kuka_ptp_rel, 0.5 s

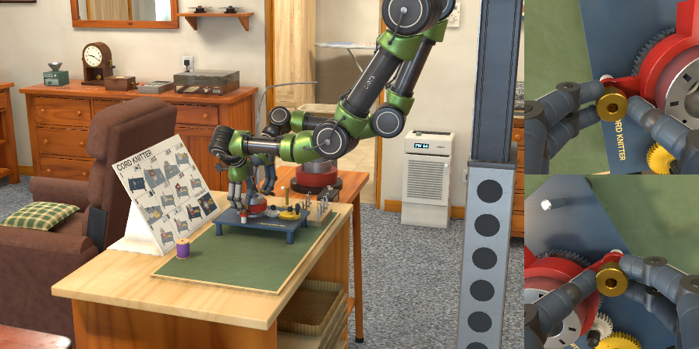R joints -5 13 81 40 -70 117, 588 -97 116, 4 10 -99, -46 -88 -10, 17, tips 0 -19 145, 12 15 146, -12 16 146. L joints -8 24 65 46 -92 86, 588 55 116, -2 -11 -99, -21 -97 11, 17, tips 0 20 145, 12 -15 146, -12 -15 146. Torso joints 804. Base. Camera -161 1936 795, 33 -90 -28, -94 -34 -1

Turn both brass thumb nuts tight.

R: PTP_REL {A1 -5.46, A2 -2.89, A3 3.59, A4 -25.13, A5 11.30, A6 37.56}
R: GRIP(2.2)
L: PTP_REL {A1 -2.13, A2 9.59, A3 -16.64, A4 -9.42, A5 -10.35, A6 -24.23}
L: GRIP(2.4)
L: SET_index({index_x 0.0, index_y 1.6, index_z -0.3})
L: SET_middle({middle_x 0.0, middle_y -1.8, middle_z 0.7})
